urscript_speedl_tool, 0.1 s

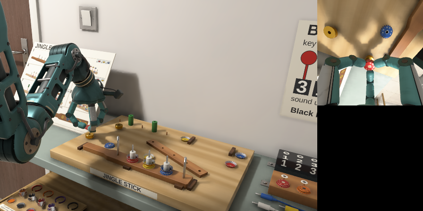R -195 357 776, 0 100 0, -57 0 -82, 22, tips 0 -21 135, 16 9 136, -16 9 136. Base. Camera 414, 2 33 95, 100 -5 0

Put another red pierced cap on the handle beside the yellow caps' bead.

speedl(in_tool([0.129, 0.009, -0.101, 0.00, 0.00, 0.48]), a=5)
rq_move(244)
set_thumb([0.000, 0.000, 0.000])
set_index([0.000, 0.000, 0.000])
set_middle([0.000, 0.000, 0.000])
set_base([0.000, 0.000, 0.00])
